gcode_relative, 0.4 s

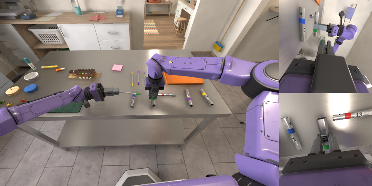R 513 -121 49, 0 -1 -100, -8 -100 1, 23. L 517 76 104, 0 -100 0, 0 0 100, 7. Camera 129 -8 521, 66 -6 -75, -10 -100 0

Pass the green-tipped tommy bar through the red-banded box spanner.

T1 G91 G1 X0.7 Y1.1 Z-21.9 A-0.1 B0.0 C0.7 S0.3
T2 G91 G1 X0.0 Y0.0 Z0.0 A0.0 B0.0 C0.0 S0.0
